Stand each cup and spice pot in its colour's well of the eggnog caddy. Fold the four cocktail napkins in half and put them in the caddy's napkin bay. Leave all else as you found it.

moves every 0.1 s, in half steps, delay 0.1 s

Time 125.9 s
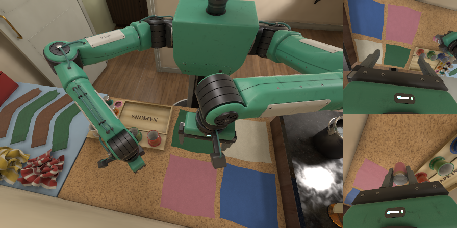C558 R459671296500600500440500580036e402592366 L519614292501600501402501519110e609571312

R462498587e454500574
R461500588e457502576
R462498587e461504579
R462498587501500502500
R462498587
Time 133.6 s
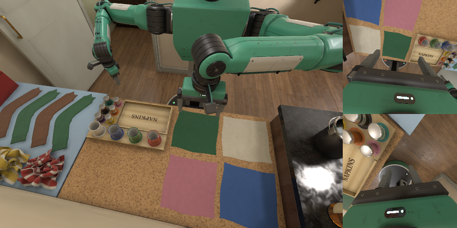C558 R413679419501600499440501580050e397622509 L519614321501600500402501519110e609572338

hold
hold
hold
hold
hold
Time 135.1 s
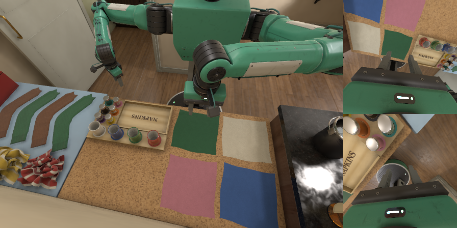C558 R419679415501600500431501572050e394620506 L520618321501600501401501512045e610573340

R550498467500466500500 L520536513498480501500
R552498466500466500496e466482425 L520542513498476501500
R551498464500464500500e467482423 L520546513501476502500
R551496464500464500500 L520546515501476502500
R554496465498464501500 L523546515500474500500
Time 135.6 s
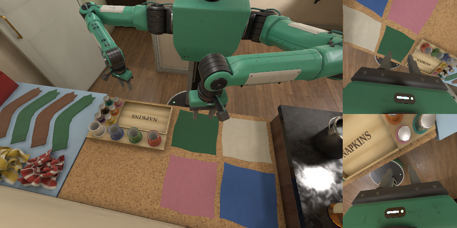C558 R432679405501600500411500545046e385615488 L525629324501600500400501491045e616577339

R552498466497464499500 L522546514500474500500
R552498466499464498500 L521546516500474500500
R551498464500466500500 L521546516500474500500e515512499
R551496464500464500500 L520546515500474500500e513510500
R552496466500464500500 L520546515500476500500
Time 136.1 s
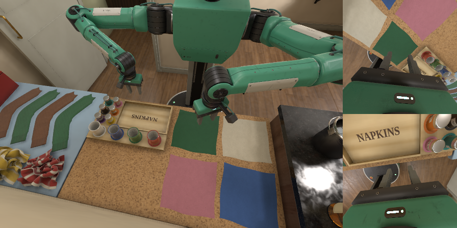C558 R446679395501600500401501513046e380607462 L530643328501600500406501467045e622581338

R554496465497464499500 L520546515500476500500
R554498465497464499500e510470406 L522546514500474500500
R552498466500464500500e517474403 L521548516500474500500
R552496466500466500500e522480407 L520546515500474500500
R552496466500466500500 L520546515500474500500
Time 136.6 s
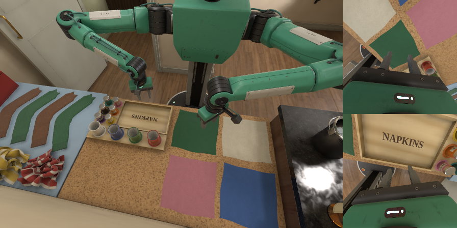C558 R460679386501600500402501478046e382600436 L535656331501600500417501445045e626586338

R552496466500464500500 L520548515500474500500
R552498466497464499500 L521548516500476500500
R553498468497464499500 L522546514500476500500
R552498466500464500500 L520544515499474503500
R552496466500464500500e540486427 L520546515498474501500e512518501
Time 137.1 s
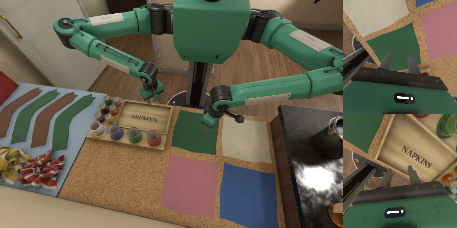C558 R474678376501600500416501446046e390597413 L541670335501600501433501426045e630592338

R552498466500466500500e541486433 L520548515500476500500e508518498
R550500467498466501500e539492439 L520546515500474500500
R550508467497464499500e543502441 L520546515500474500500
R550518467499464498500 L520548515500476500500
R550536467500464500500 L518546514500476500500
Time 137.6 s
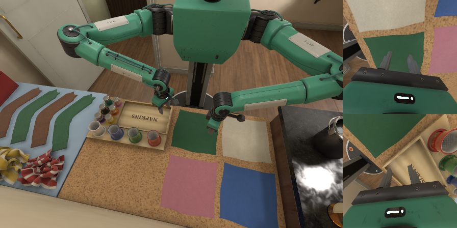C558 R487680366501600500439501421046e402595395 L546683338501600501453501412045e633597338

R550550467498466501500 L519544515500476500500
R550556467498466501500 L518538514500478500500
R548554470500468500500 L514532511500482500500
R541542475499472498500 L511526508500486500500
R531524481497478499500e535512472 L508520507500488500500
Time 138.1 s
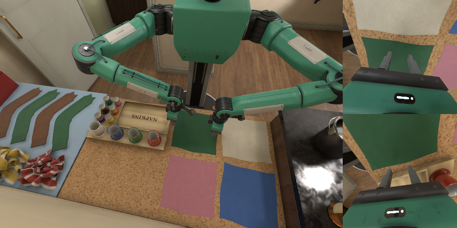C558 R501694357501600501467501405046e416602379 L551694341501600501472501404045e636604338

R520510486498486501500 L505512506498492501500
R512502492500492500500 L504506505498496501500
L502502504
hold
hold
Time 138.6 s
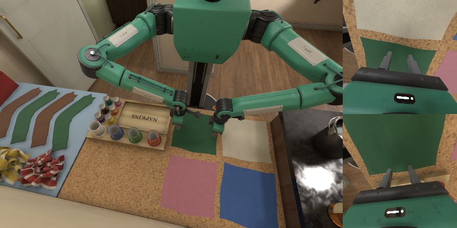C558 R505696354501600500477501403046e422604375 L552697342501600500477501403045e637607339

hold
R501498502
hold
hold
hold
R499498503
L500498504
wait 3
R499502503
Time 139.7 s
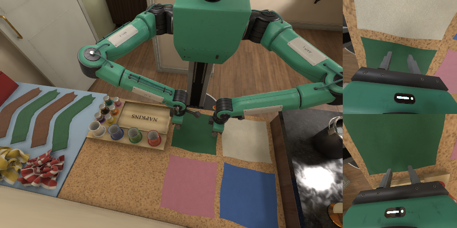C558 R505696354501600500477501403046e421604375 L552697342501600500477501403045e637607339

R499506503 L501502502
R501510502 L501508502
R503516501 L498514501
R502522499 L498518501
R500526500501498502500 L501520502e495508498
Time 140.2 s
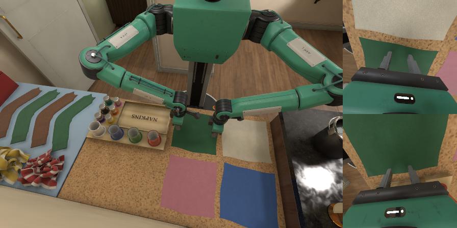C558 R505700354501600500477501403046e422606374 L551700342501600500477501403045e637608339

R501522502 L501518502e495508498
R504518503 L499514503e495508498
R501512502 L499508503
R500506500 L501504502
L501502502
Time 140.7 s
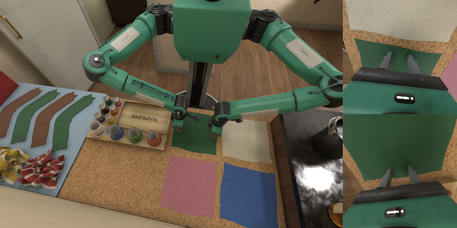C558 R505705354500600501478501402046e423609373 L551704342501600500477501403045e635610338

R501500502500500500497
hold
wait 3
L501500502
R501502502500500500503 L501502502
R501504502 L501504502
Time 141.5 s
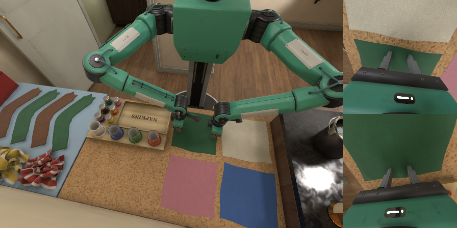C558 R505705354500600501478501403043e424609373 L551704342501600500477501403045e635610338

L501506502
hold
hold
L501504502
hold
hold
hold
R499502503
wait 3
R501504502500500500494 L501504502500500500494
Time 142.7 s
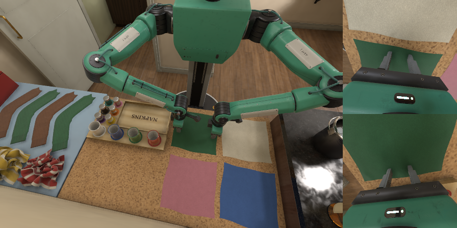C558 R505705354500600501478501403045e424609373 L551704342501600500477501403045e635610338

hold
hold
R499504503500500500497
hold
hold
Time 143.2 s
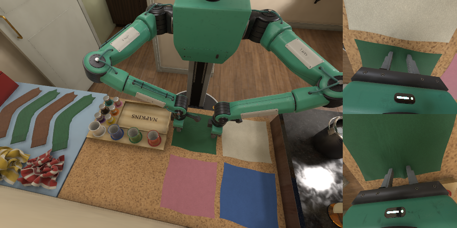C558 R505705354500600501478501402037e424609373 L551704342501600500477501403040e635610338

R499504503500500500496 L501504502500500500493
hold
hold
hold
R499502503500500500493 L501504502500500500494
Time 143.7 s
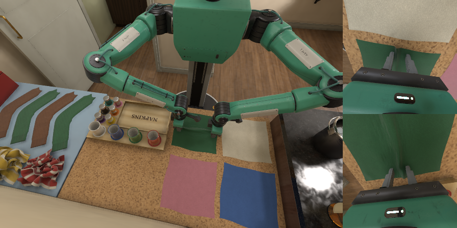C558 R505705354500600501478501402034e424609373 L551704342501600500477501403033e635610338

R499504503
hold
hold
R499504503500500500494 L500504500500500500494
hold
L501504502500500500497
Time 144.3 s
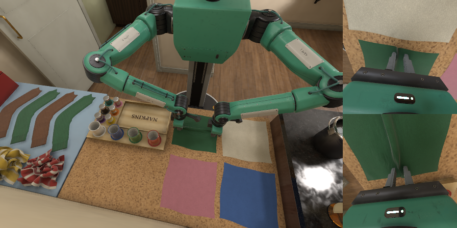C558 R505705354500600501478501402021e424609373 L551704342501600501477501403022e635610338

hold
R499504503500500500493 L501504502500498500496
hold
hold
hold
R499504503500500500492 L501504502500500500492
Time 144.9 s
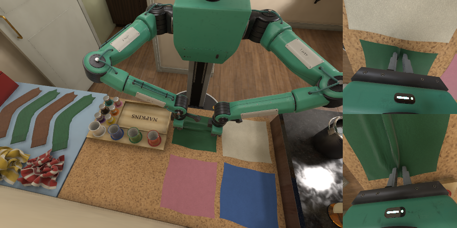C558 R505705354500600501478500402015e424609373 L551704342501600500477501403016e635610338

R499504503500500500492 L501504502500500500492
R499504503500500500495
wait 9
R499506503
hold
R499504503 L500504500500500500495
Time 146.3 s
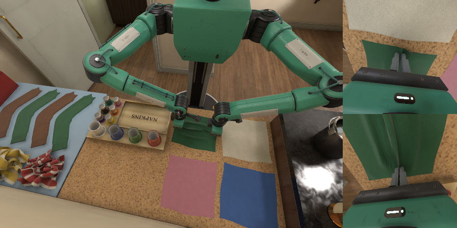C558 R505705354500600500478500402002e424609373 L551704343501600501477501403007e635610338

hold
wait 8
R499500503 L500502500
R499496503 L500496500
R499484503 L500484500
R499472503 L501472502
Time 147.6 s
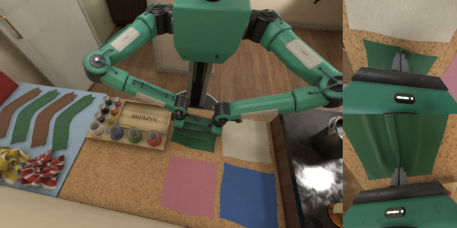C558 R505705354500600500478500402002e424609373 L551704342501600501477501403002e635610338

R501460502 L502460504
R501452502 L499454503
R501450502 L498450501
R500448500 L500448500
R500446500 L501446502
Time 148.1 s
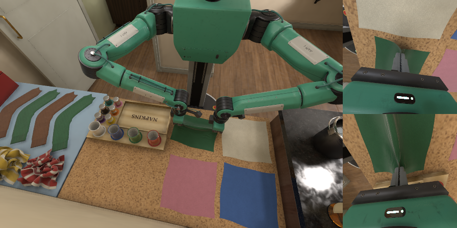C558 R505694354500600500478500402002e422603374 L551694342501600501477501403002e637605339

R499446503e493468508 L499448503
R499448503e493468508 L498448501
R501448502e493470508 L499448503
R501450502e493474508 L499448503
R501452502502500499500e497474508 L501452502
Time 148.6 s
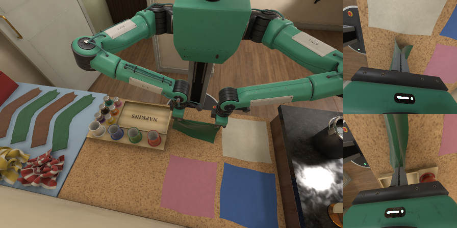C558 R505680353500600500478500402002e420595377 L551679342501600501477501403002e640597340

R501458502e497480508 L500460500e502476504
R501468502500500500500e500486504 L500468500
R500478500 L499478503
R500488500 L501486502
L501494502
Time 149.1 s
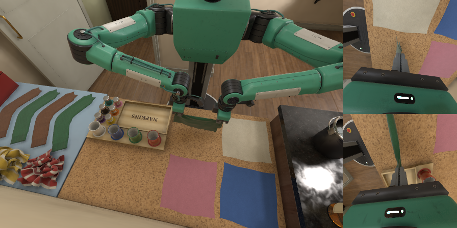C558 R505670353500600501478501402002e419589379 L551670342501600501477501403002e641591342

R499498503
hold
hold
hold
hold
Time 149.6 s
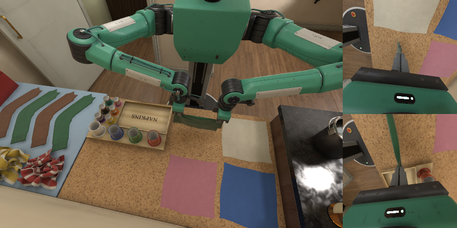C558 R505669353500600501478501403002e419589379 L551669342501600501477501403002e641591342

R501498502
hold
hold
hold
hold
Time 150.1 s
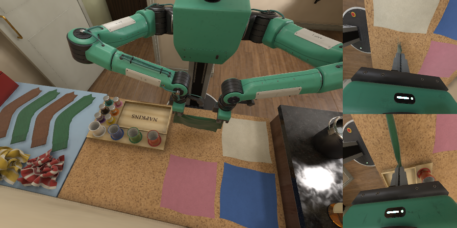C558 R505669353500600501478501403002e419589379 L551669342501600501477501403002e641591342

hold
hold
hold
hold
hold
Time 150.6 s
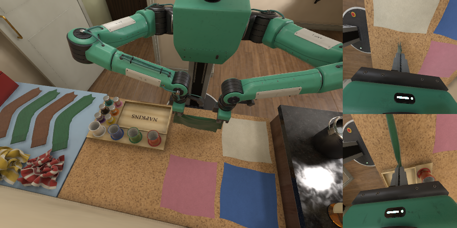C558 R505669353500600501478501403002e419589379 L551669342501600501477501403002e641591342

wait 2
R495494503 L495494503
R487488504 L486488503
R473484504 L473482504
R461482506 L459480507
R445488507 L446486508
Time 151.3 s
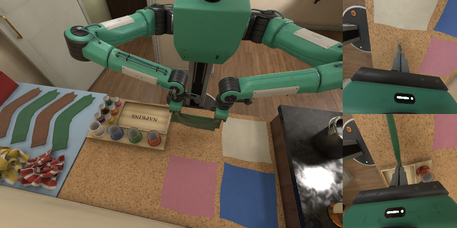C558 R501667353500600501478501403002e416588381 L547666342501600501477501403002e638590341

R436494506 L438494510
R430498507500498500500e451502550 L431496509501498502500e431496482
R430498507 L431498509
R430498507 L432498511
R430500507 L432500511
